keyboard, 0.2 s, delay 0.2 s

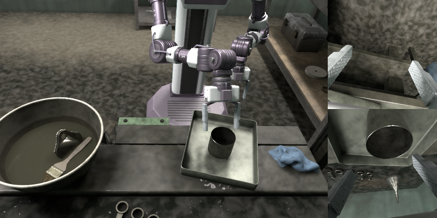R 217 647 604, 4 82 -57, 98 7 17, 104. L 344 772 916, 0 97 -26, 100 0 1, 104. Camera 1348, 2 69 73, 100 -3 0

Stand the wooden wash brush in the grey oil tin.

R> a45 r11 s10 i1 q9 j8 x3
